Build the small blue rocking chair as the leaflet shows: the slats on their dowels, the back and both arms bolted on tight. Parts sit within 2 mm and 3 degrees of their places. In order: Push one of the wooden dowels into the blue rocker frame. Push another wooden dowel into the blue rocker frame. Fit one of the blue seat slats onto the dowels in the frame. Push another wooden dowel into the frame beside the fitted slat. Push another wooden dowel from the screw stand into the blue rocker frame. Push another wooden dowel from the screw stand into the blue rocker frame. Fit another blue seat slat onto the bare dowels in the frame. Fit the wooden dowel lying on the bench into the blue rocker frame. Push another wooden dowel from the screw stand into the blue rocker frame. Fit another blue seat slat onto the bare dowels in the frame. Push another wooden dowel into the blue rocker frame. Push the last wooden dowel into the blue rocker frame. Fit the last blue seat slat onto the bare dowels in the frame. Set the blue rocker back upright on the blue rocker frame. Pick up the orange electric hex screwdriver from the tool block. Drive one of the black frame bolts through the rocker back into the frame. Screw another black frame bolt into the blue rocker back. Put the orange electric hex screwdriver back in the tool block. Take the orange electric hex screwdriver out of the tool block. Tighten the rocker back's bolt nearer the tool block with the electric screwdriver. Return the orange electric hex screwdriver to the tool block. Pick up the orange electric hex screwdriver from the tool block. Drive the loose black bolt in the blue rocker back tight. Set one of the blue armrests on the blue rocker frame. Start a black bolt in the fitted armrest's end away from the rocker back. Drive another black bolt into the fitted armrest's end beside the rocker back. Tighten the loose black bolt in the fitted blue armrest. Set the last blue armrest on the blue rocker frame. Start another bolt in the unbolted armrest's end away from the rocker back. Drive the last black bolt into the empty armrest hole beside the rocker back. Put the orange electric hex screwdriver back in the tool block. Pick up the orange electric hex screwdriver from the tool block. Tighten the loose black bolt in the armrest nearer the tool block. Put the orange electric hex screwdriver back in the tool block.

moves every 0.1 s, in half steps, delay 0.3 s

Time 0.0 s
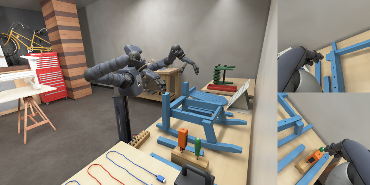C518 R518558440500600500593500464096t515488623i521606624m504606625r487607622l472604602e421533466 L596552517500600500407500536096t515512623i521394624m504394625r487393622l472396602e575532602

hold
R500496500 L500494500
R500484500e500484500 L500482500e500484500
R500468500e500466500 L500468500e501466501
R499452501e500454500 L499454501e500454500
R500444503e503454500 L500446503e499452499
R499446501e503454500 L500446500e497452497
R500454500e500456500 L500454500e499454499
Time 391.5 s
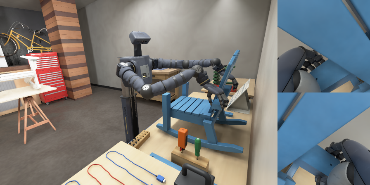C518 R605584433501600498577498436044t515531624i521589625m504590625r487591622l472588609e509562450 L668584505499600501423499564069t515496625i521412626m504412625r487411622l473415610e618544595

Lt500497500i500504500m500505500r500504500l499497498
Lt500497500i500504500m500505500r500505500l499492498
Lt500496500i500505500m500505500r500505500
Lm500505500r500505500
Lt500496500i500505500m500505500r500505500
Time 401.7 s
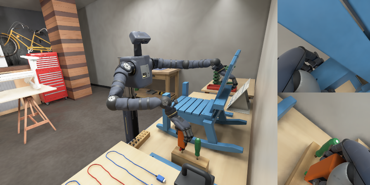C518 R553622414500600500576500436036t517522624i520573625m504573625r487571622l473571609e455575445 L669584505502600498426503568044t516482624i520424626m504424626r487425622l472414610e618544596

R499494501t500534488i500479494m501489497r500496499
R499472501t499531489i500480495m501490497 L497492500497506497500
R499448501t499530490i500481495
R497430500t499529491m501491498 L496492501497506497500
R496424501t499528492i499482496r501496499e501470484
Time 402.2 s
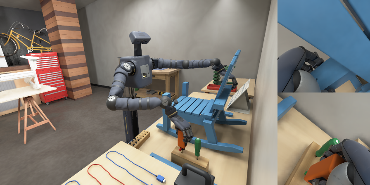C518 R553622414499600500576500436036t517522624i521573625m504572625r487571622l473568609e455575445 L670584505502600498427503568044t516482624i520424626m504424626r487425622l472414610e618544596

R497422503i499483496
R494426503500498500500t499527492
R480444511500486500500t500527492i500485496
R466466520500472500500m500492498r500497499
R455486526500464500500t501529491r500496499 Lt496457484i501529491r501508498
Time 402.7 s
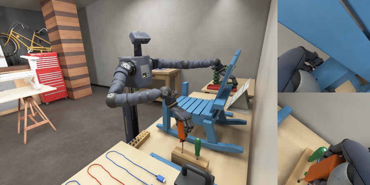C518 R553604414500600500576500436037t515520624i521572625m504572625r488572622l473568609e455568441 L670584505503600498428504569043t516482624i520424626m504424626r487425622l472414610e618545597

R453496527499462499500
R453500527499462499500t501530491i499484496m500491497
R453500527500462500500
R455498528500462500500
R455498528501464499500
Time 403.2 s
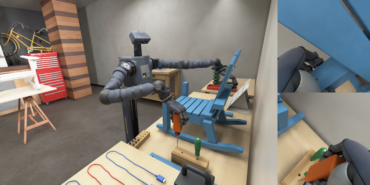C518 R545599419500600499591500459037t514521624i521572625m504572626r487572622l473568609e442561442 L670584505502600497428504569044t516482624i520424626m504424626r487425622l472414610e618545596

R452498528501464499500
R452500528500462500500
R453500527500462500500
R455500526499462499500
R453498527499462499500
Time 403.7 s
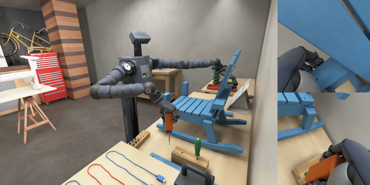C518 R533599426501600499600499492037t514521624i521572625m504572625r487572622l473568609e430552444 L670584505502600497428504569044t516482624i521424626m504424626r487425622l472414610e618545596

R455500528500462500500
R453500527500462500500
R453500527500462500500
R453498527500462500500
R455500528500462500500
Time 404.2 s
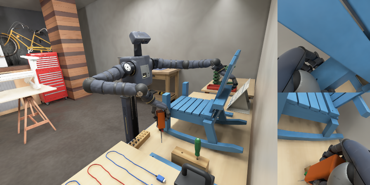C518 R522600433501600499596499527037t514521624i521572625m504572625r487572622l473568609e422542447 L670584505502600497428504569044t516482624i521424626m504424626r487425622l472414610e618545596

R453500527499462499500
R453500527499462499500
R453498527500462500500
R455500528499462501500
R453500527499462501500
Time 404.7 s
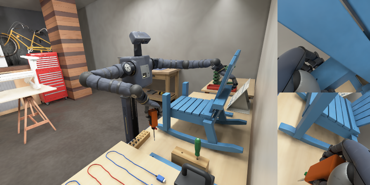C518 R511601440502600498582499558037t514521624i521572625m504572625r487572622l473568609e419533449 L670584505502600497428504569044t516482624i521424626m504424626r487425622l472414610e618545596

R453500527500462500500
R452500528500462500500
R452500528500462500500
R453500527499462499500
R456500527499462499500
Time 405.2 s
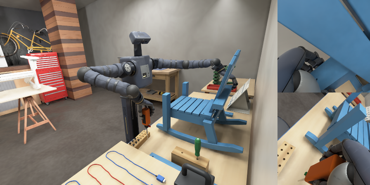C518 R499601447503600499557499582037t514521624i521572625m504572625r487572622l473568609e417527451 L670584505502600497428504569044t516482624i521424626m504424626r487425622l472414610e618545597

R456500527500464500500
R458504526500466500500
R470520518500476500500
R483532509
R492524503500498500500
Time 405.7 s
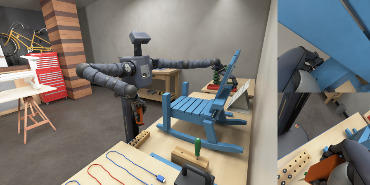C518 R488602454503600499526500597037t514521624i521572625m504572625r487572622l473568609e416522453 L670584505502600497428504569044t516482624i521424626m504424626r487425622l472414610e618545596

R497508500
hold
hold
R497502503500500503500
R499508504500500506500
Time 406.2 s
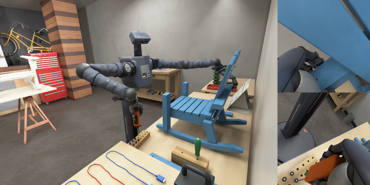C518 R485608456504600499518500598037t514521624i521572625m504572625r487572622l473568609e416524452 L670584505503600497428504569044t516482624i521424626m504424626r487425622l472414610e618545596

R500508503
R499504501
Rt502530491
hold
hold
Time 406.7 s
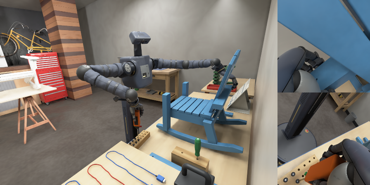C518 R486609456501600499518500598037t514521624i521572625m504572625r487572622l473568609e417527451 L670584505503600497428504569044t516482624i521424626m504424626r487425622l472414610e618545597

hold
R497498500 Lt495457484m500514495r501508498
R497500500
R499504501
R500504503
R499506501
R497508500
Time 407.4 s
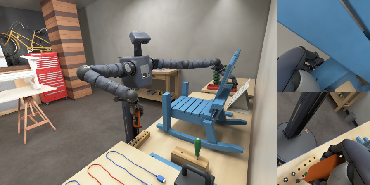C518 R486610456501600499518501598036t514521624i521572625m504572625r487572622l473568609e417528451 L670584505503600497428504569044t515482624i521424626m503424626r487425622l472414610e618545597

R496506501
R496506501
Rt502531490i500483496m500491497
hold
hold
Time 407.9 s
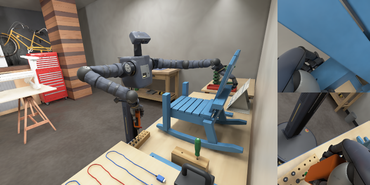C518 R486611456501600499518501598036t515521624i521572625m504572625r487572622l473568609e417529451 L670584505503600497428504569044t515482624i521424626m503424626r487425622l472414610e618545597

hold
hold
hold
hold
hold
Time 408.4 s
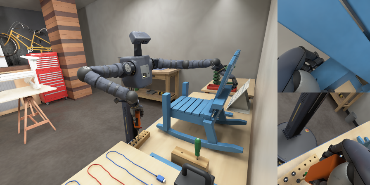C518 R486612456501600499518500598036t515521624i521572625m504572625r487572622l473568609e417529451 L670584505502600497428504569044t515482624i521424626m503424626r487425622l472414610e618545597

hold
hold
hold
hold
hold
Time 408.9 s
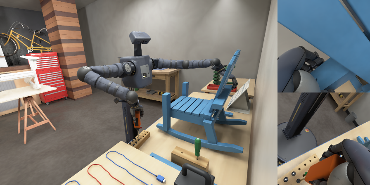C518 R486612456501600499518500598036t515521624i521572625m504572625r487572622l473568609e417529451 L670584505503600497428504569044t515482624i521424626m503424626r487425622l472414610e618545597

hold
hold
hold
hold
hold
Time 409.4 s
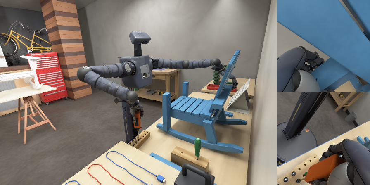C518 R486612456501600499518500598036t515521624i521572625m504572625r487572622l473568609e417529451 L670584505503600497428504569044t515482624i521424626m503424626r487425622l472414610e618545597

R497478500
R497452500 L493494499497500497500
R497434500
R500430503 L493492501
R514432503500502500500 L494490503500504497500
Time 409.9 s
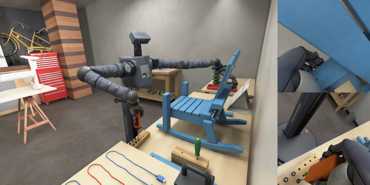C518 R486609456501600499518501598036t515521624i521572626m504572625r487572622l473568609e417526452 L670584505503600497428504569044t514482624i521424626m503424626r487425622l472414610e618545597

R533436501500508500500 L494492500
R562446500500514500500
R588454503500518500500
R599458503500520500500 Lt498457484
R600456501499520499500e590626460
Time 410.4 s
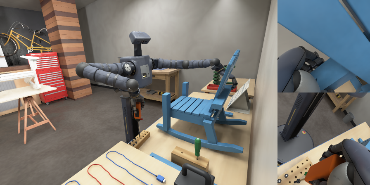C518 R491592456500600499521501598036t515521624i521572626m504572625r487572622l473568609e417528451 L669584505503600497427504568044t514482624i521424626m503424626r487425622l472414610e618545596

R602456503499520499500e603594464
R600456504500522500500
R600456504500522500500
R599454503500520497500
R599456503500520497500
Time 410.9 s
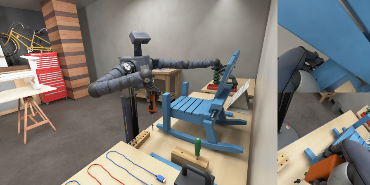C518 R518581457500600499538501592036t515521624i521572626m504572625r487572622l473568609e441557441 L669584505503600497427504568044t514483624i521424626m503424626r487425622l472414610e618545597

R599456503499520499500
R599456503499522499500
R599454503499522499500
R598456504500520497500
R598456504500520497500
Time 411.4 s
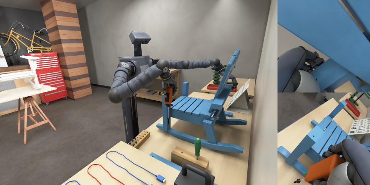C518 R546570457499600499555501583036t515521624i521572626m504572625r487572622l473568609e470560437 L670584505503600497427504568044t514483624i521424626m503424626r487425622l472414610e618545597

R599456503500520497500
R600454501499520499500
R599456500499522499500 Lt499457484r501508498
R598456501499522499500
R592458501499520496500
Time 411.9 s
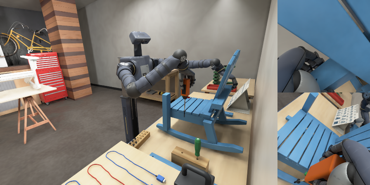C518 R573559457499600499570501572036t515521624i521572626m504572625r487572622l473568609e496552441 L670584505503600497427504568044t514483624i521424626m503424626r487425622l472414610e618545597

R583464501499518496500
R554494500500512497500
R524520499500506497500
R503522494
hold
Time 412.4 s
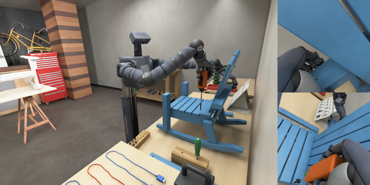C518 R598549458499600499581501558036t515521624i521572626m504572625r487572622l473568609e514541449 L670584505503600497427504568044t514483624i521424626m503424626r487425622l472414610e618545597

R494496500
hold
hold
hold
hold
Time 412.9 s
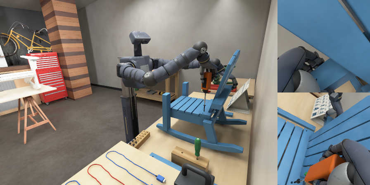C518 R600553457500600499582501557036t515521624i521572626m504572625r487572622l473568609e514543449 L669584505503600497427504568044t514483624i521424626m503424626r487425622l472414610e618545597

R492496500 Lt500457484m501514494
hold
hold
R496494501
hold
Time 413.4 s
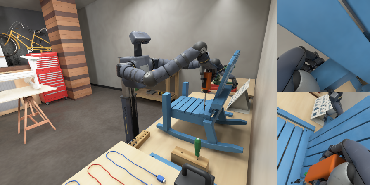C518 R600553457500600499582501557036t515521624i521572626m504572625r487572622l473568609e513543449 L670584505503600497427504568044t514483624i521424626m503424625r487425622l472414610e618545597

R492498503
R487508507
R486512506
R490508501
R494500500
hold
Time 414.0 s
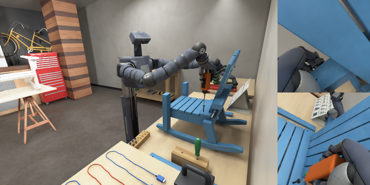C518 R599555458500600499582501557036t515521624i521572626m504572625r487572622l473568609e512545448 L670584505503600497427504568044t515483624i521424626m503424625r487425622l472414610e618545597

hold
R496496501
R496500501
R496502501
R496502501
R496506501e496496496
R496510501e493500496
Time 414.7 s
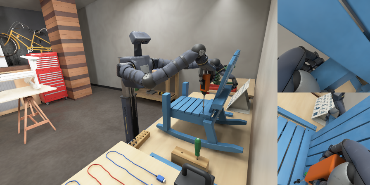C518 R599556458500600499582501557036t515521624i521572626m504572625r487572622l473568609e512546448 L670584505503600497427504568044t515483624i521424626m503424625r487425622l472414610e618545597

Re496504499
hold
hold
hold
Ri499482495r501497500
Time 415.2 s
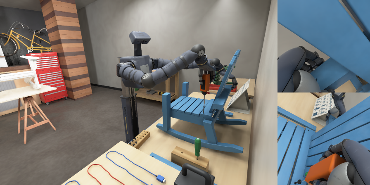C518 R599556459501600499582500557036t515521624i521572626m504572625r487572622l473568609e511545447 L670584506503600497427504568044t515483624i521424626m503424625r487425622l472414610e618545597

R496506499
R496496499
R497486497
R501478499
R503474500
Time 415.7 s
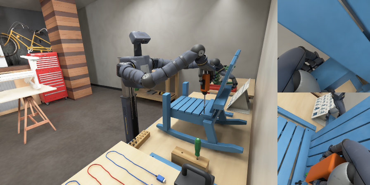C518 R599556459500600499582500557036t515521624i521572626m504572625r488572622l473568609e511545448 L670584505503600497427504568044t515483624i521424626m503424625r487425622l472414610e618545597

R500482503
hold
hold
R496496499
R496498499
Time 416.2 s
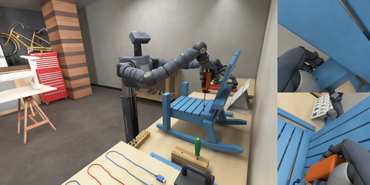C518 R600553458500600499582501557036t515521624i521572626m504572625r488572622l473568609e513543448 L669584505503600497427504568044t515483624i521424626m503424625r487425622l472414610e618545597

R494506494
R494512492
R496510493
hold
hold
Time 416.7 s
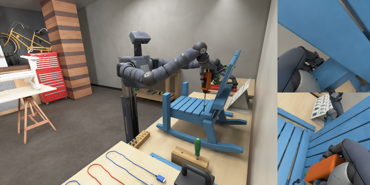C518 R600555457500600499582501557036t515521624i521572626m504572625r488572622l473568609e513544448 L670584505503600497427504568044t515483624i521424626m503424625r487425622l472414610e618545597

R494496503
Rt501531490r500495499
hold
hold
hold
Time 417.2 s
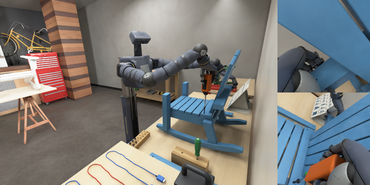C518 R600556456500600499582501557036t515521624i521572626m504572625r488572622l473568609e513544448 L670584505503600497427504568044t515483624i521424626m503424625r487425622l472414610e618545597

R494498503
R494500503
R496502501
R496504499
R494504500
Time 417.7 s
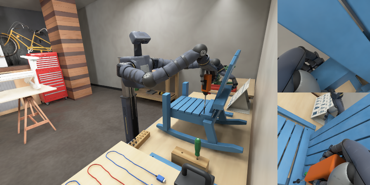C518 R600556456500600499582501557036t515521624i521572626m504572625r488572622l473568609e512545448 L670584505503600497427504568044t515483624i521424626m503424625r487425622l472414610e618545597

hold
hold
R496496501
hold
R496498501
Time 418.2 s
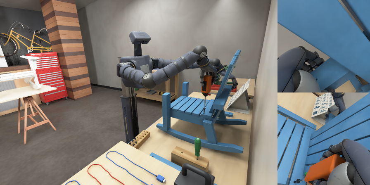C518 R600558456500600499582501557036t515521624i521572626m504572625r488572622l473568609e512545448 L670584505503600498427504568044t515483624i521424626m503424625r487425622l472414610e618545597

R499504501
R499512501
R501516501
R500516500
R499516501
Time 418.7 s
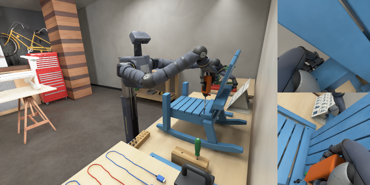C518 R600559456500600499582501557036t515521624i521572626m504572625r488572622l473568609e512546448 L670584505503600497427504568044t515483624i521424626m503424625r487425622l472414610e618545597

R496516501
R494514500 Lm502513496r500507499
R496516499
R497516497
hold
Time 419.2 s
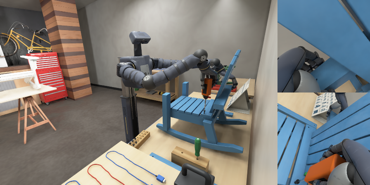C518 R601563457500600499582500557036t514521624i521572625m504572625r488572622l473568609e512548448 L669584505503600497427504568044t516483624i521424626m503424625r487425622l472414610e618545597

Rt502533489i500481495r500495499
R496518496
hold
R497516497
R497508497
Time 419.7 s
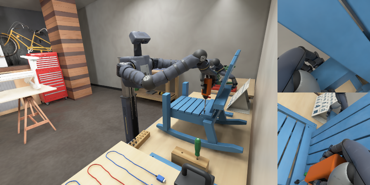C518 R601563457501600499582500557036t514521624i521572625m504572625r487572622l473568609e512548448 L669584505503600497427504568044t516483624i521424626m505424625r487425622l472414610e618545597

R497504497
R497504497
hold
hold
hold
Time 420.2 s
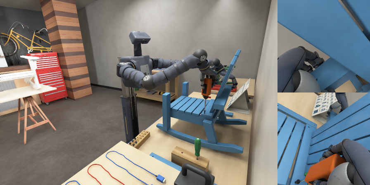C518 R601563457500600499582501557036t514521624i521572625m504572625r487572622l473568609e512548449 L670584505503600498427504568044t516483624i521424626m505424625r487425622l472414610e618545597

R496490499
R496476499
R497464500 Lm500513496r501508498
R496460501t502532490i500482495
R494458503
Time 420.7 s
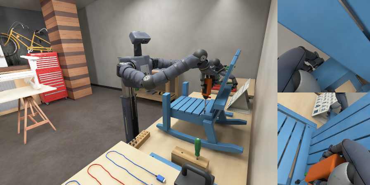C518 R601562456499600499582501557036t514521624i521572625m504572625r487572622l473568609e513547449 L670584505503600498427504568044t516483624i521424626m505424625r487425622l472414610e618545597

R493460501
R494474500t502531490m500491498
hold
hold
Rt502530491i499483496
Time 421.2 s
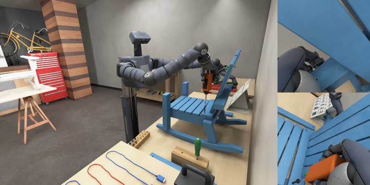C518 R601553456500600499582501557036t514521624i522572625m504572625r487572622l473568609e514542449 L670584505503600497427504568044t516483624i521424626m504424625r487426622l472414610e618545597

hold
Rt502529492i499484496 L492490500
R496496501 L492490500499504499500
L494490503499516499500
Rt502527492m501492498 L497490503497528497500
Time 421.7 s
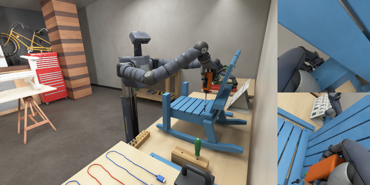C518 R601553456500600499582501557037t514521624i521572626m504572625r487572622l473568609e514542449 L670584505503600497427504568044t516483624i521424626m504424625r487426622l472414610e618545597

L494492500497524497500
Ri500484496 L489492494
Rt501528492 L489490494t492456484i500530491
L492490497500502497500
L496490504500492497500
